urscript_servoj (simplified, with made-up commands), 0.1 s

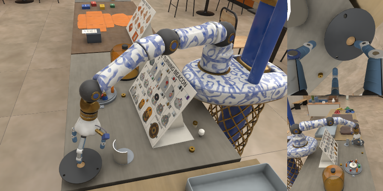R joints -22 78 3 36 -2 54 14, 702 275 55, 18 10 -98, 97 15 20, 110, tips 0 -63 147, 54 31 147, -54 32 146. Torso joints 582. Base. Camera 635 848 722, -20 -77 -60, -97 23 4
servoj([-0.3816, 1.3560, 0.0546, 0.6336, -0.0402, 0.9447, 0.2441])
rq_move(58)
set_thumb([0.000, -0.063, 0.147])
set_index([0.054, 0.031, 0.147])
set_middle([-0.054, 0.032, 0.146])
set_torso([0.582])
set_base([0.000, 0.000, 0.0000])

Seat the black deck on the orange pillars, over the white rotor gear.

servoj([-0.3837, 1.3714, 0.0542, 0.6212, -0.0403, 0.9414, 0.2455])
rq_move(57)
set_thumb([0.000, -0.063, 0.146])
set_index([0.055, 0.031, 0.147])
set_middle([-0.055, 0.031, 0.146])
set_base([0.000, 0.000, -0.0002])
